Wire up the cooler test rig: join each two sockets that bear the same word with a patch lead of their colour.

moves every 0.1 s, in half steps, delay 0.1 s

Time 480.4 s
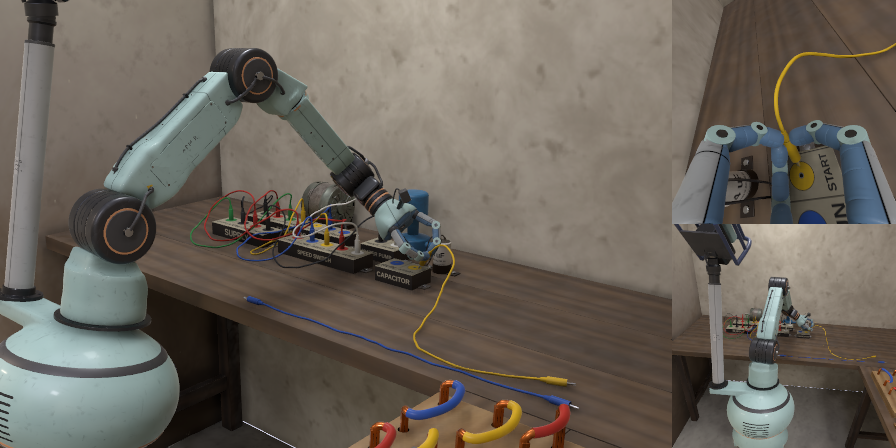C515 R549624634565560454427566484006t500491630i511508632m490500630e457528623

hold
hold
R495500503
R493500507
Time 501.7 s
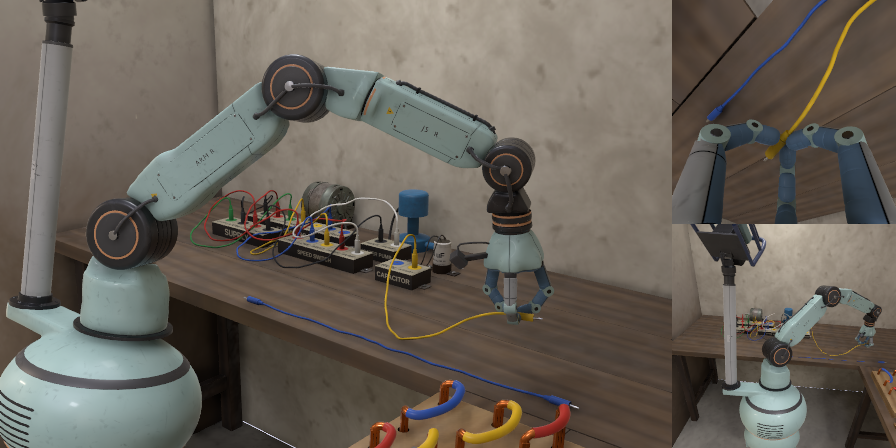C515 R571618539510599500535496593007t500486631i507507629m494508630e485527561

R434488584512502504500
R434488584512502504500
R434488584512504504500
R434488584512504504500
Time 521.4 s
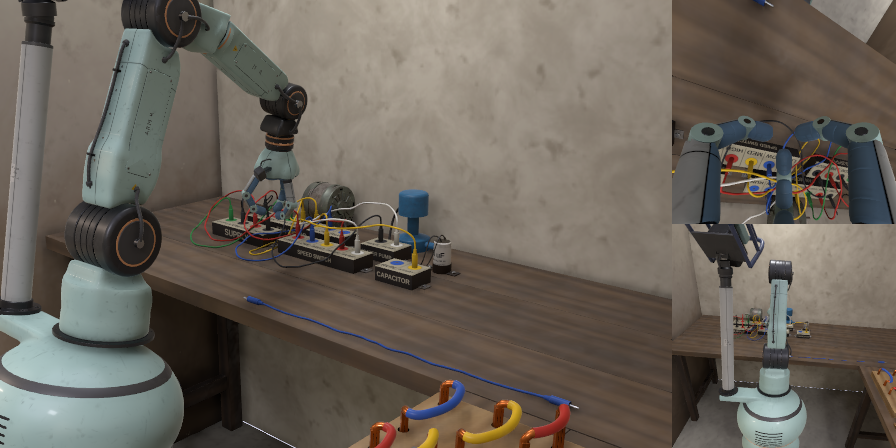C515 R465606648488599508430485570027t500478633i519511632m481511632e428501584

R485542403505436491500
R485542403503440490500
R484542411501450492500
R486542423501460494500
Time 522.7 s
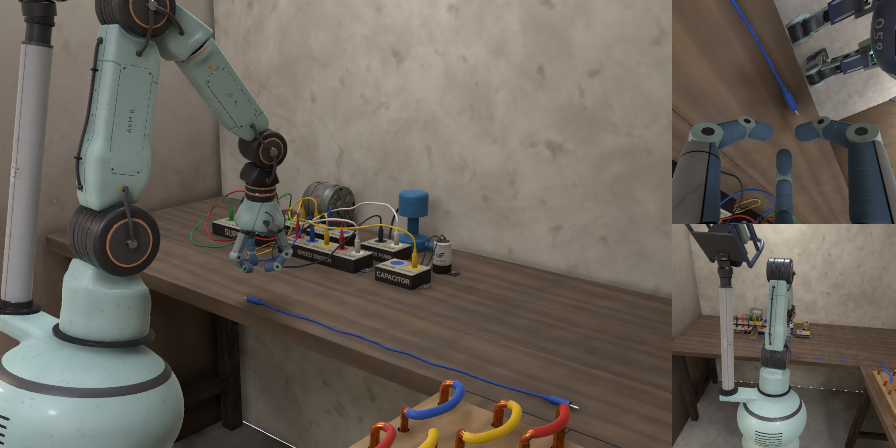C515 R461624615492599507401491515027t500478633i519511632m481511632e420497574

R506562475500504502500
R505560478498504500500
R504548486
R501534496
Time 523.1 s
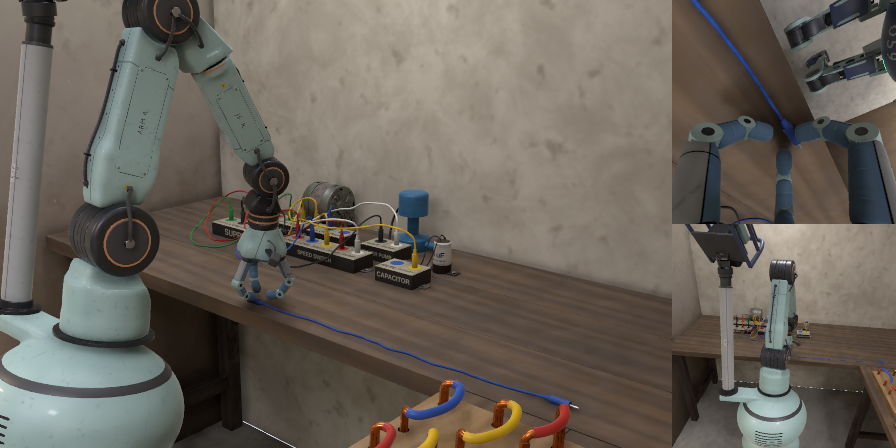C515 R462637610492599506402491517027t500478633i519511632m481511632e428500580

R500518500
hold
Rt500498502
Rt500498503
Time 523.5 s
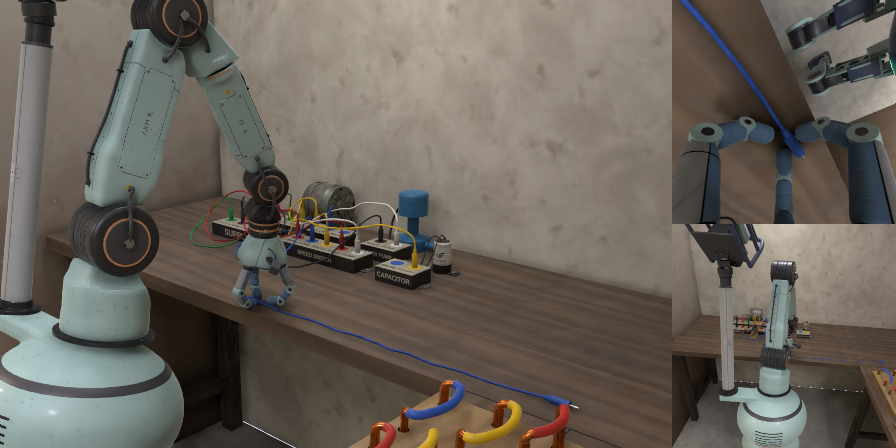C515 R462640610493600506402492517026t500480631i519511632m481511632e431501582

Rt500497503i501500501
Rt500497504
hold
Rt500496504
Rt500502503i497497501m504498500
Rt500503502
Ri496497500m504498500
Rt500502501i496498500m504497500
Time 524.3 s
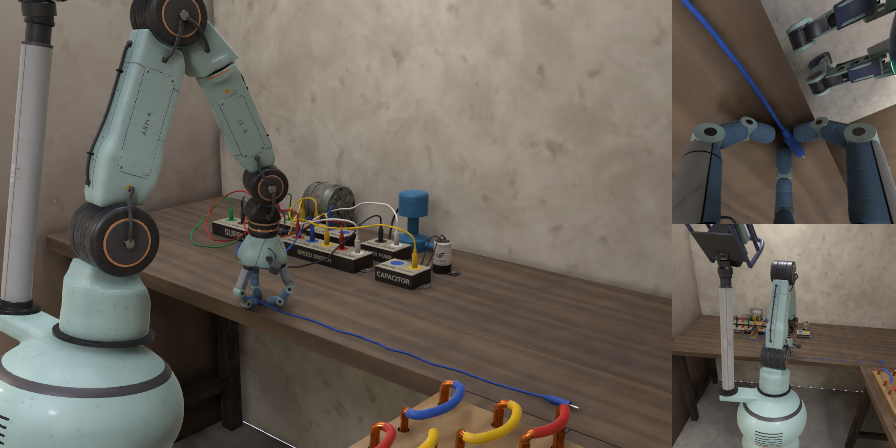C515 R462639610493600506402492517021t500482631i517509632m484510632e431501582

Rt500502501i496498500m504497500
Ri501501501m499500500
Rt500502502m499501500
Rt500502502
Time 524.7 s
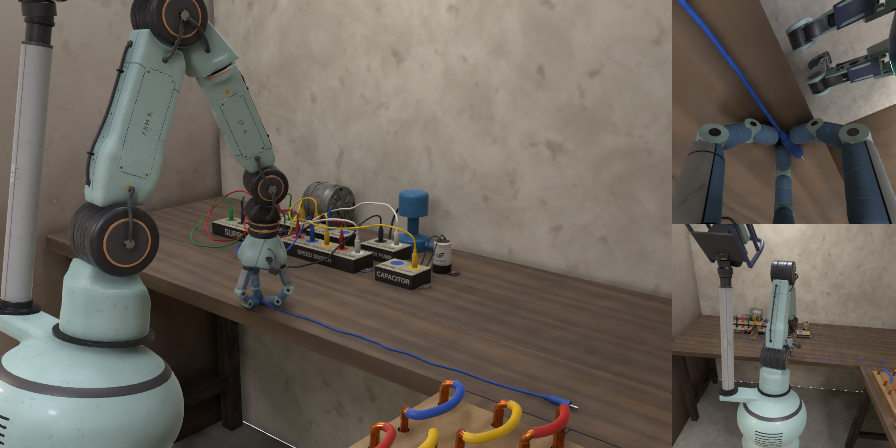C515 R462640610493600506402492517015t500485631i514507632m486507633e431501582

Rt500498501i498499500m503499499
Rt500501499i493496496m508496495
Rt500504497i489494493m512494492
Rt500506497i488494492m512494492
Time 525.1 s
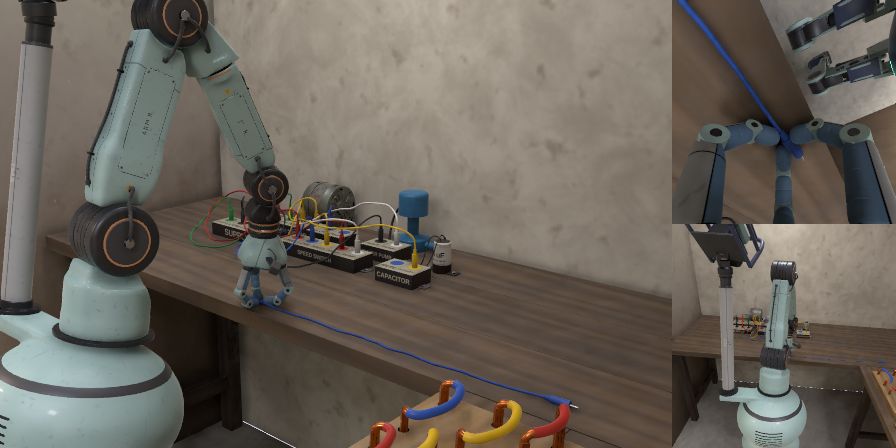C515 R462640610492600506402492517014t500486630i513507631m487507632e432501582

Rt500506497
Ri489494493
Rt500505498m510497494
Ri488494493
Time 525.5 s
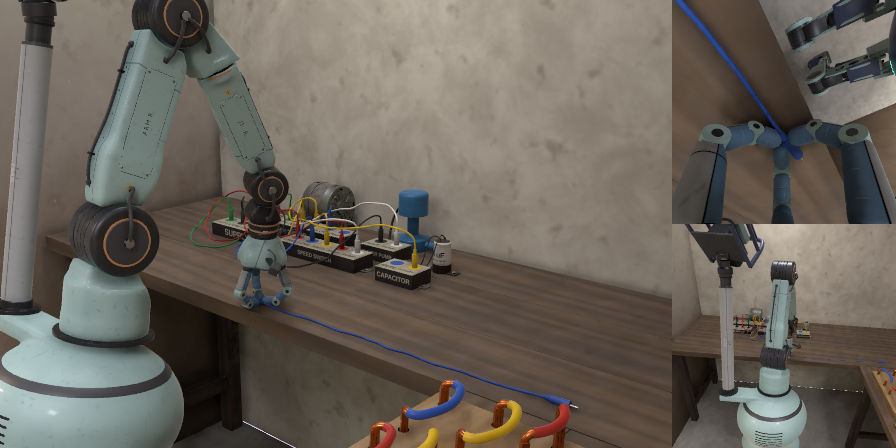C515 R462640610492600506402491517008t500488629i513507630m489503630e432501583

Rt500505498
Rt500505498
Ri488493493m510498494
R498498500
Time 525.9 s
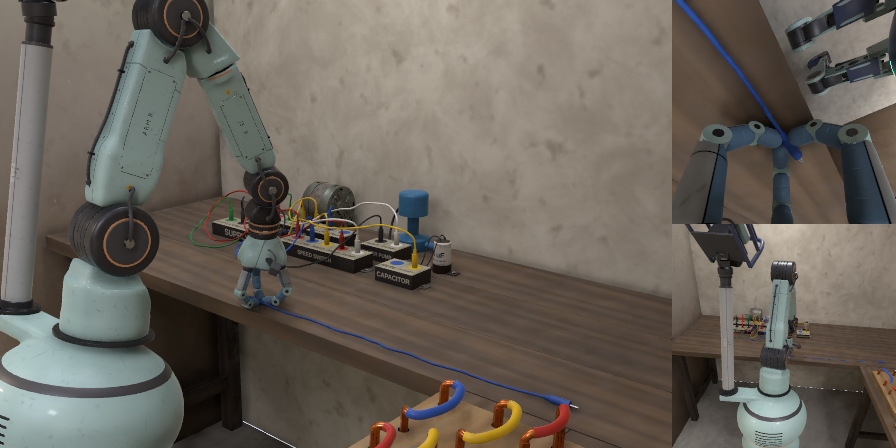C515 R462640610492599506402491517007t500489629i512507630m490502630e432501583

R498492500
R500484500t500506497m511499494
R500480500i487492492m511499494
R500478500
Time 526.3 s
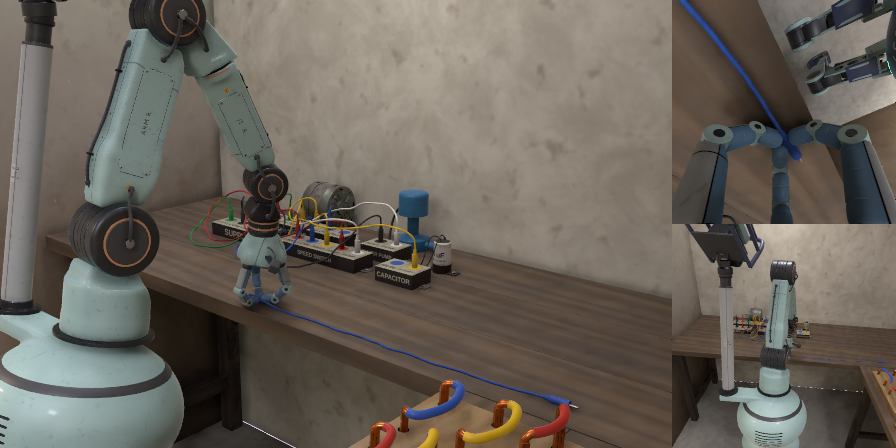C515 R462638610492599506402491517007t500489630i512508631m490501630e430501581

R500478500
R500482500t500506497m511498493
R502484502
Ri487491491
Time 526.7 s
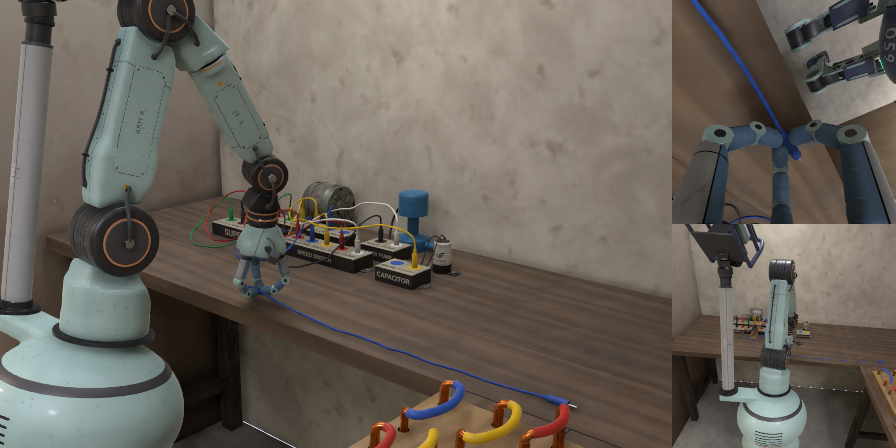C515 R462634610492599506402491517007t500490630i512508632m490501630e427499579

R500498500
hold
hold
R516484504
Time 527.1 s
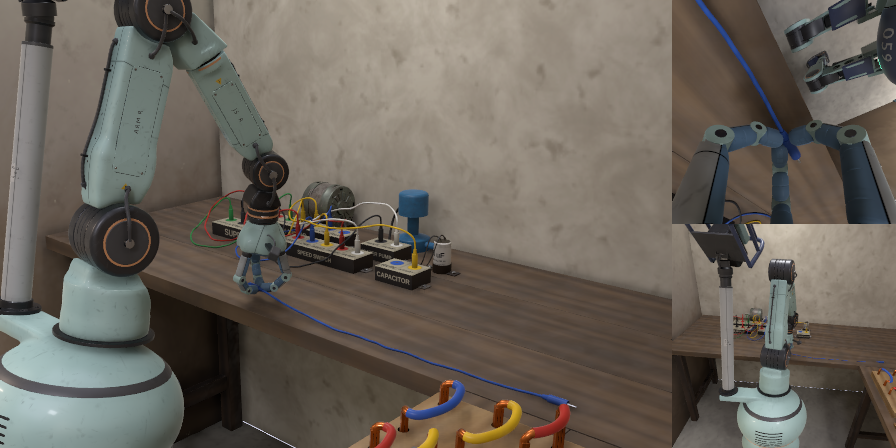C515 R462633610492599506402491517006t500490630i512508632m490500630e426499578

R535466507498498500500
R555458512490494499500
R570456518482490498500
R582462521473486494500
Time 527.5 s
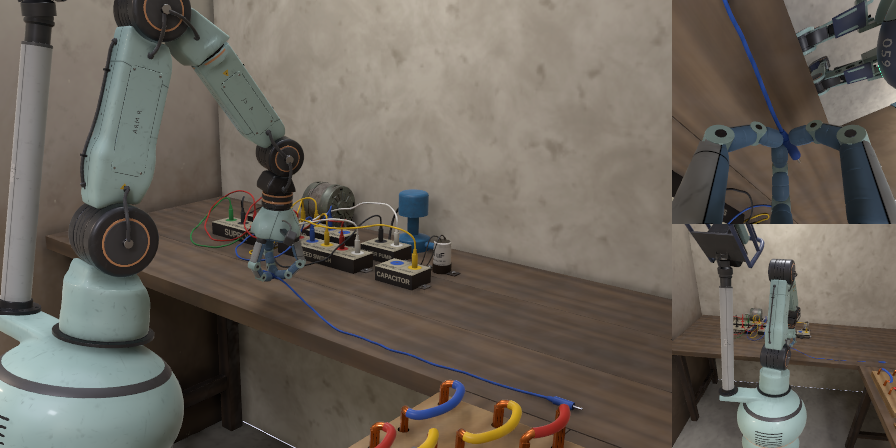C515 R471625612493600501401492514006t500490630i512508632m490500630e426499578

R586472520465486487500
R588482520463486477500
R590488522460488468500
R590494524461490458500
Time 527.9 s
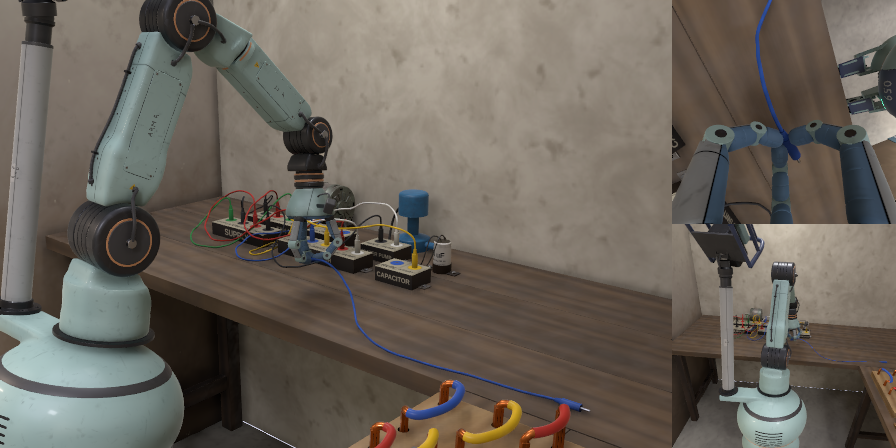C515 R490620616506597476400507504006t500490630i512508632m490500630e434503586

R590496524465492449500
R586496524471492444500
R585498528478492440500
R582500537486494442500
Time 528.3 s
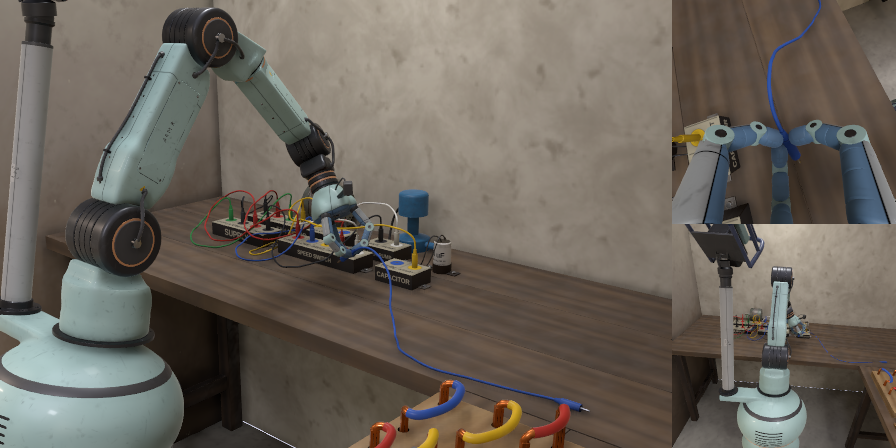C515 R510618620541580455410542493006t500490630i512508632m490500630e441510597

R580504547491494446500
R573508556495494465500
R568512564
R560512563
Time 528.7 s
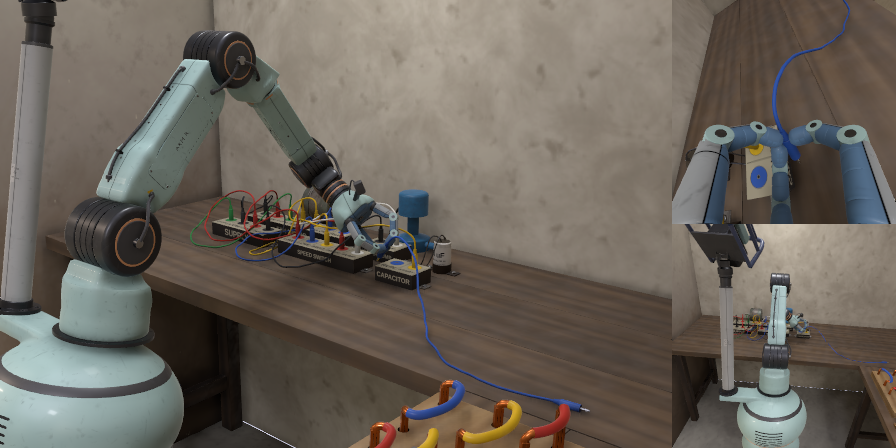C515 R528618632564560453427567487006t500490630i511508632m490500630e448520609

R551512555
R540512544
R528508530
R514504514
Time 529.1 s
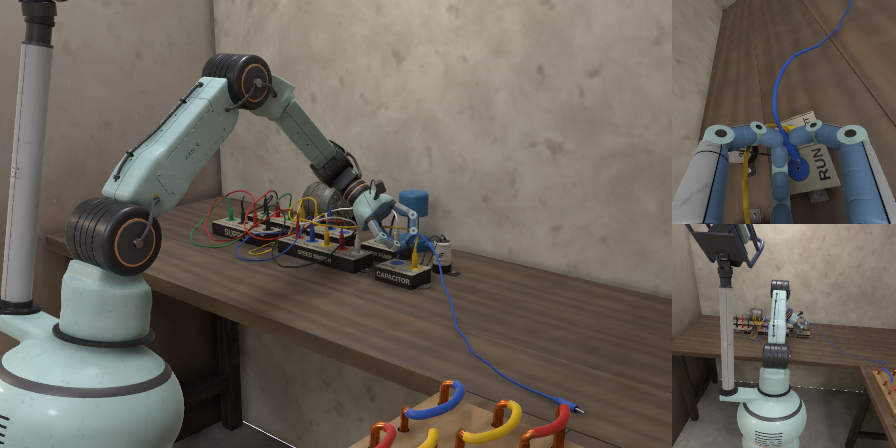C515 R538620643564560453427568487006t500490630i511508632m490500630e454531616

hold
hold
R500500502
hold
hold
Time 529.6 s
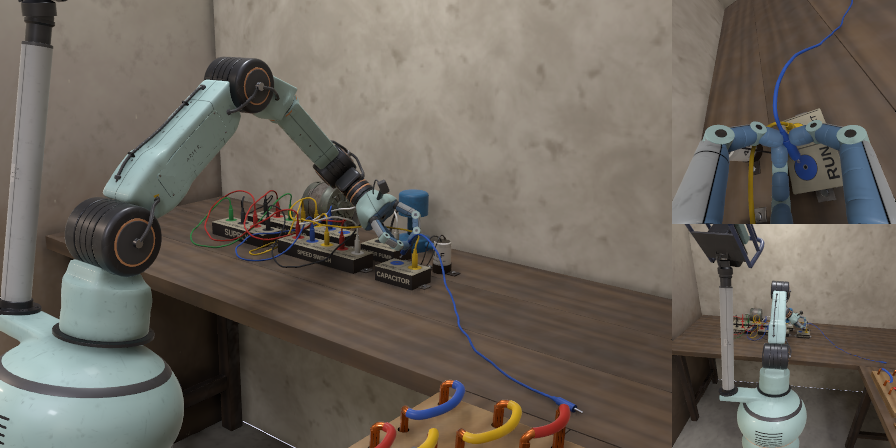C515 R539621644565560453428568487006t500490630i511508632m490500630e455532617

hold
R498508498
R498514498500498500500
R501514496
R505510493
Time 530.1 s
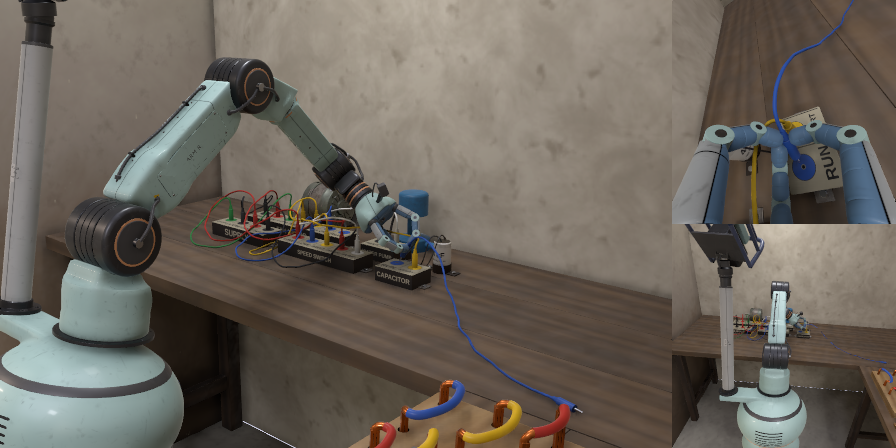C515 R539623644565560454428568486006t500490630i511508632m490500630e455533618

R507508491
R507506493
R505504497
hold
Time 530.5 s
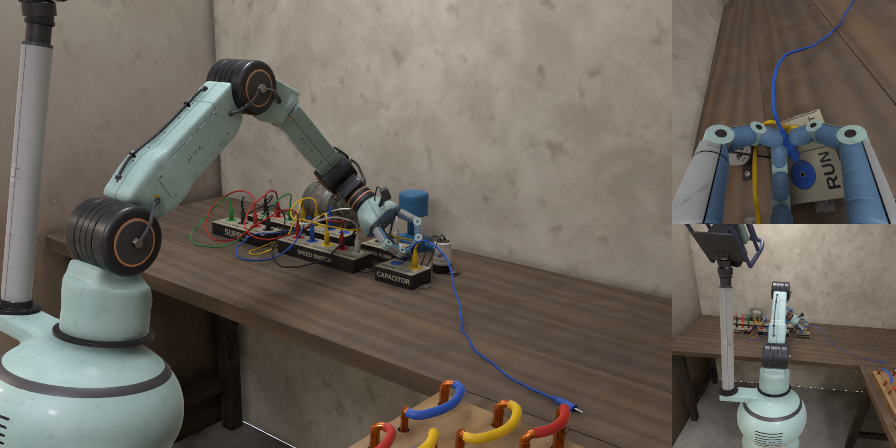C515 R540624642565560454428568486006t500490630i511508632m490500630e456533617

R502502498
hold
hold
hold
hold
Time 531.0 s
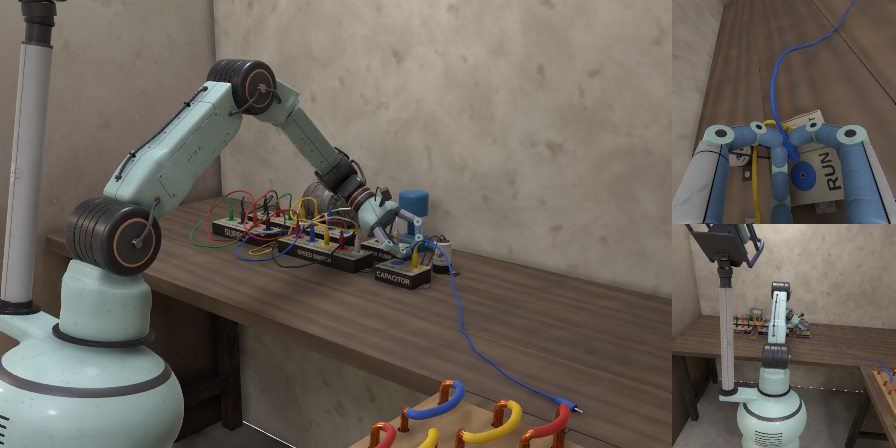C515 R540624642565560454428568486006t500490630i511508632m490500630e456533617

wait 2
R497500504
R493500507
R491502507
R493502505
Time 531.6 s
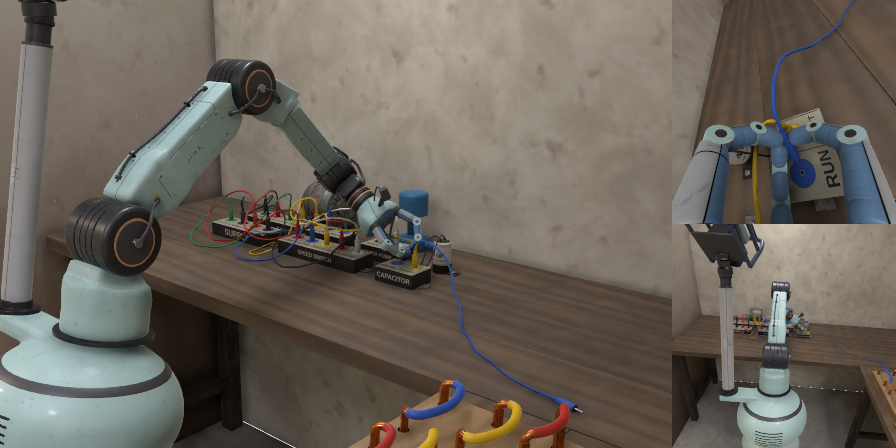C515 R540624643565560454428568486006t500490630i512508632m490500630e456533618

R495502503
R495504503
R497504504
R499504504
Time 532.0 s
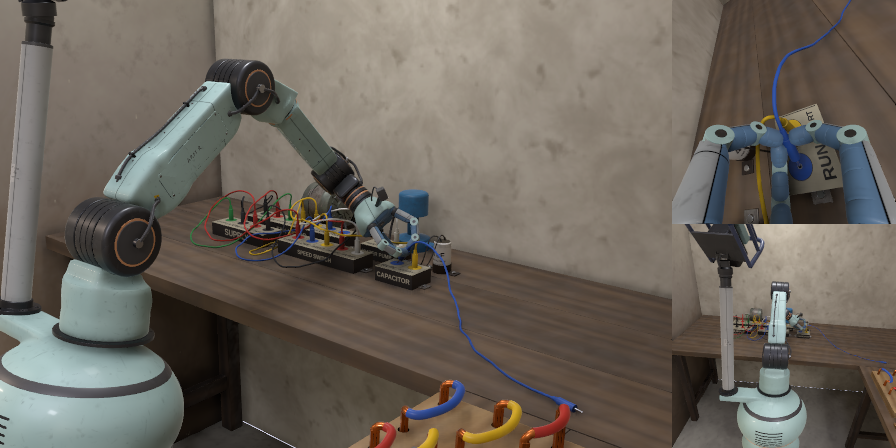C515 R538624644565560454428568486006t500490630i512508632m491499630e455533618

R497500504498502502500
R493498507497504506500
R491498509497504506500
R488498511499504506500
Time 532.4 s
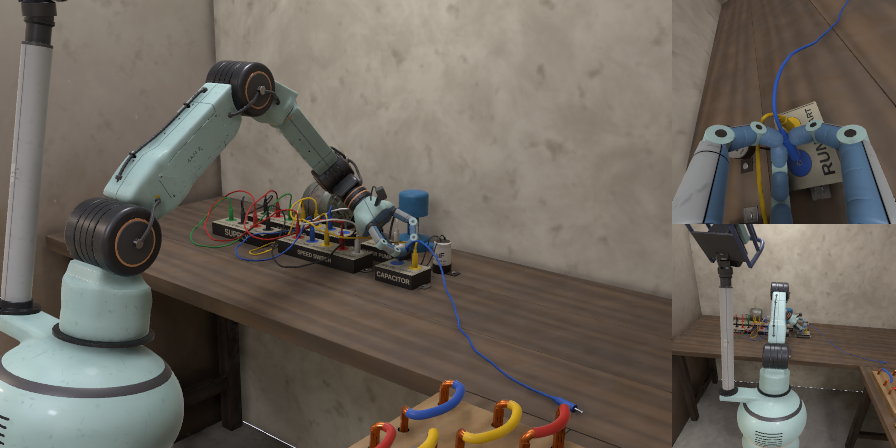C515 R538624644563561452426566486006t500490630i512507632m491499630e455534619

R486498512499504506500
R486500514499506506500
R486502514499506504500
R488502511499504504500
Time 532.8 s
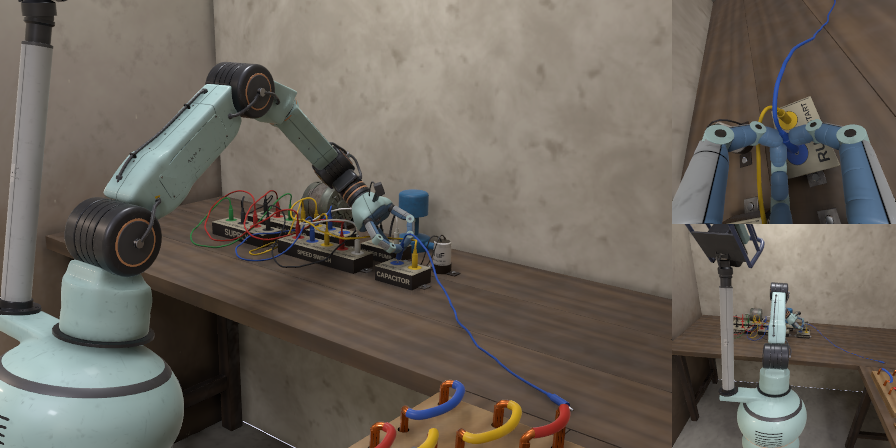C515 R535623646559563449423563489006t500490631i512508632m491498630e455535620

R493502507500504502500
R495504505502504502500
R495504505t500507495i486490490m511501493
R497502504500500500500
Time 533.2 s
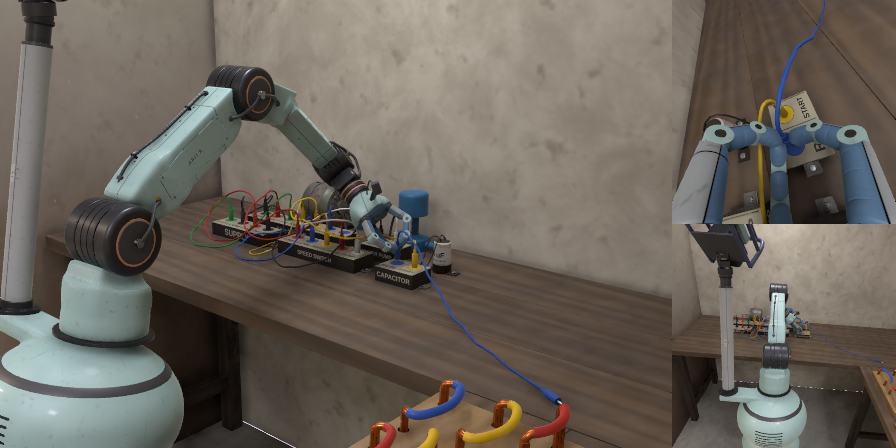C515 R533624648556564448422562491006t500490631i512508632m491498630e455537621

Rt500507496
hold
hold
hold
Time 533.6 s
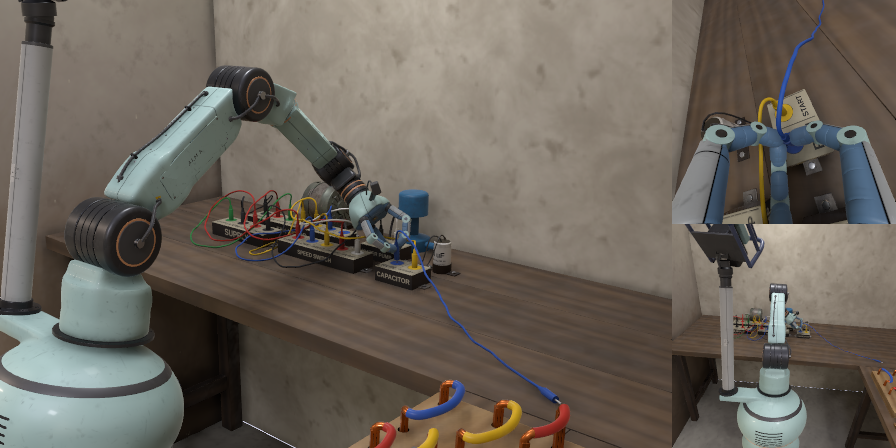C515 R533624648556564448422562491005t500491631i511509633m492498630e455537621

hold
R502502500
R504502499
R504504499
R502506500
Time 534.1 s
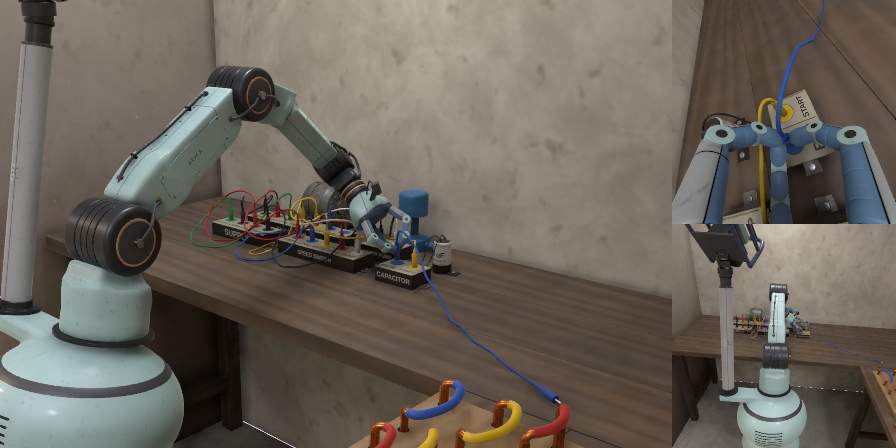C515 R533624648556564448422562491005t500491631i511509633m492498630e455537621

R500506500
R500508500
R502510502
R502510502m512500493
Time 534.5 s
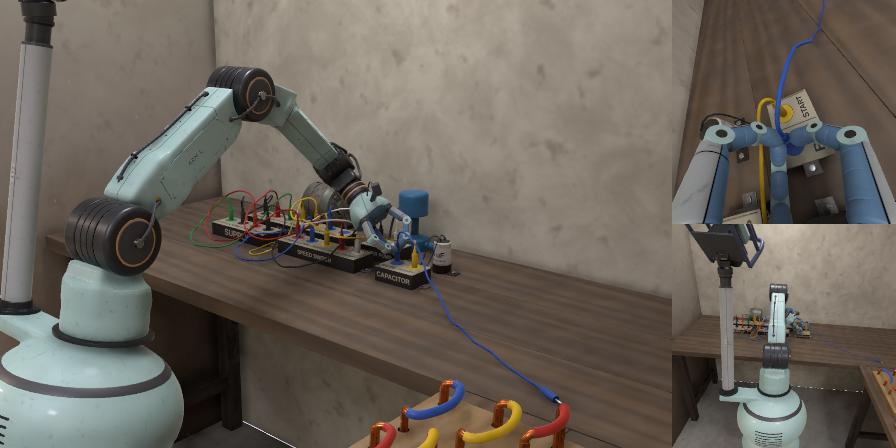C515 R534624648557564448422562491006t500491631i511509633m491498630e455537621

R500510500
hold
hold
R502506500m510498493
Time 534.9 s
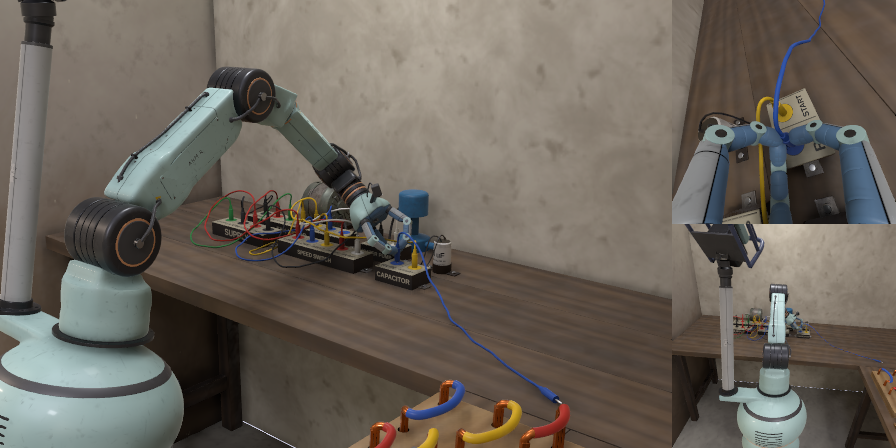C515 R534625648557564448422562491006t500490631i512508633m491498630e455537621

R502504500502500502500t500505497i489492493m506500496
R500500500511502512500t500499500i496496497m499504500
R500496498523504521500t500494501i502500499m493507502
R501494496530506528500t500494502i503500500m492508503
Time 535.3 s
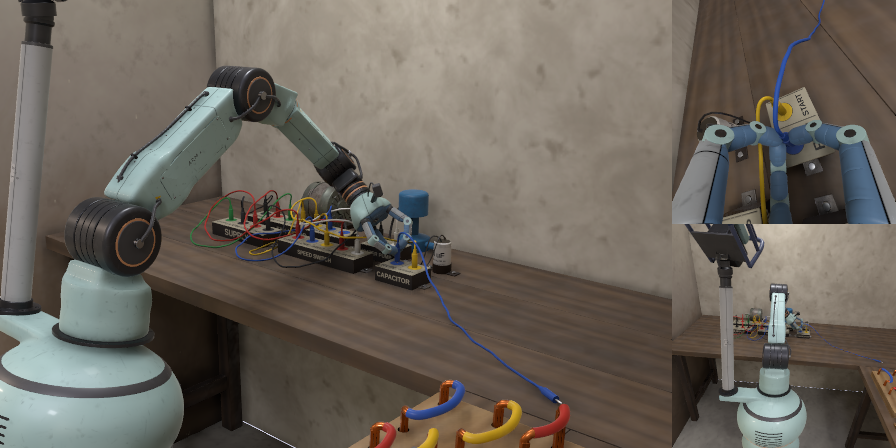C515 R533625648554567450420559494006t500490631i512508633m491497630e456536620

R501490494536506535500t500494502m493508503
R501488496537504537500m497509501
R501490496539506538500t500497501m499508501
R500492498539506538500
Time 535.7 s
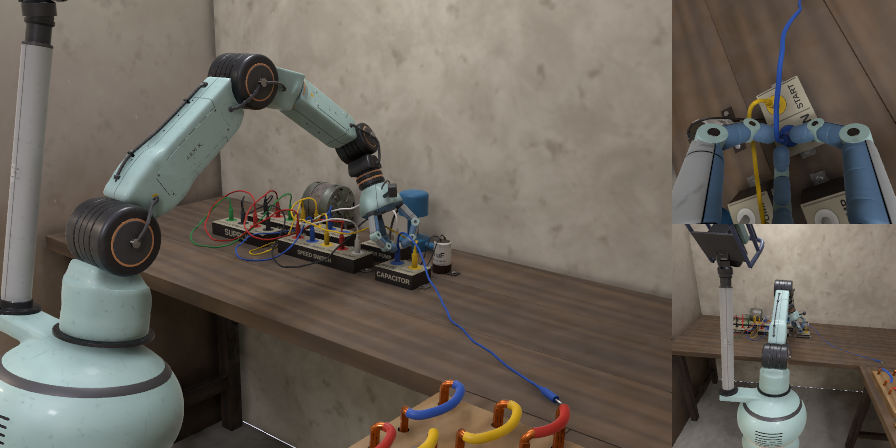C515 R533624648533589468408537509018t500483633i514508632m484507633e458529612

R500492498539506536500t500499500m500502500
R500494498534504531500m501500500
R500498500528504528500t500501499i499500499m500499499
R500502500516502516500t500504498i495498497m504495497
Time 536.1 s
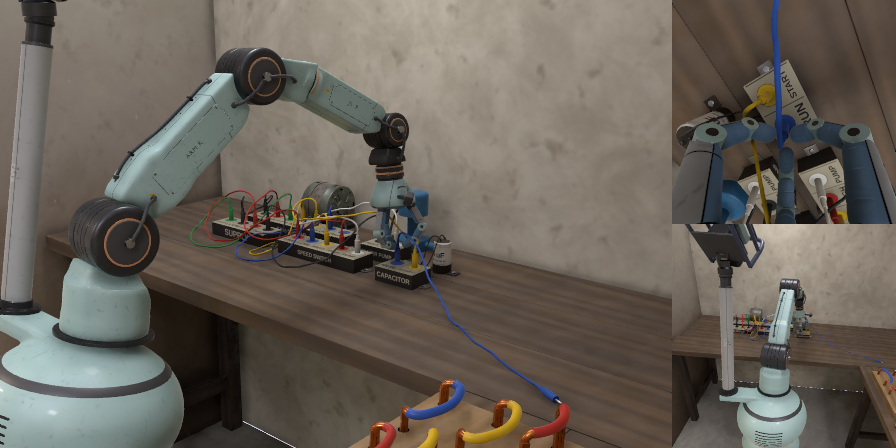C515 R532622648508599493402509519020t500481633i514508632m484512633e463527604

Rt500507496i492496495m507493494
Rt500501499i499499499m501497499
Rt500498502i504502503m498500503
hold
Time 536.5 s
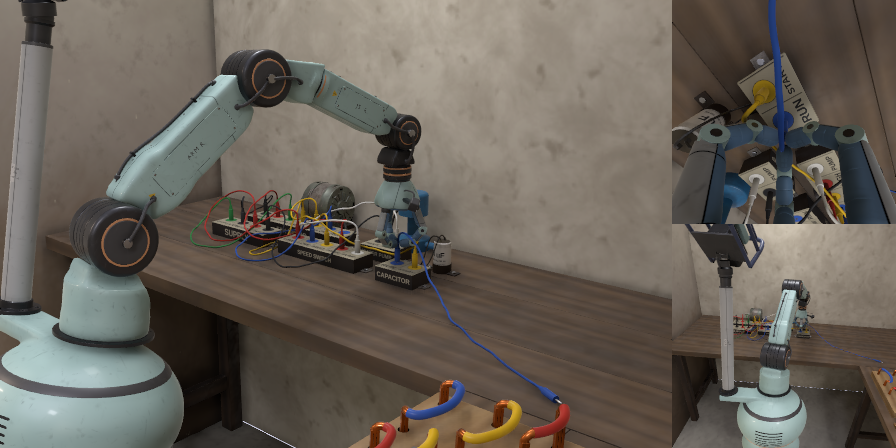C515 R532622648501600500402501521009t500486630i509505629m489507629e465528603

hold
R502502498t500505500i496498500m504498500
R504502499i496498500
R504502501t500505500i496498500m505498500
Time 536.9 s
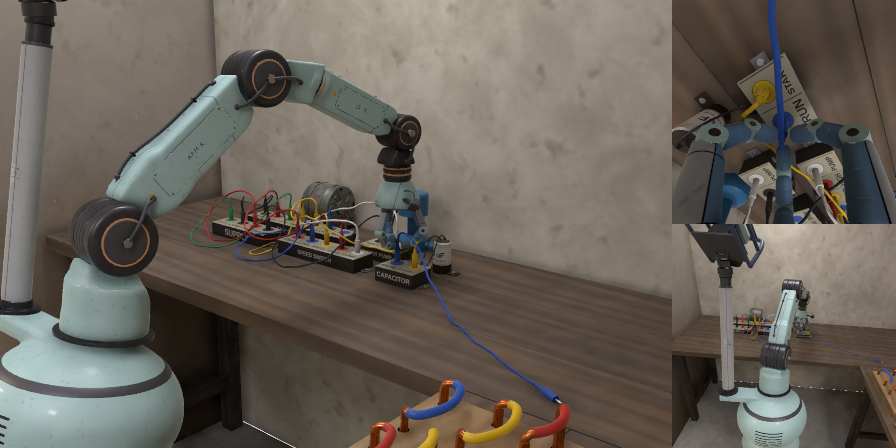C515 R532622648501600500402501521014t500485633i513507633m487508633e465528603

R502502500t500504498i494497496m507496496
Rt500510493i487492489m513492489
Rt500506496i491495493m509495493
R500504500t500504498i493496496m506497496
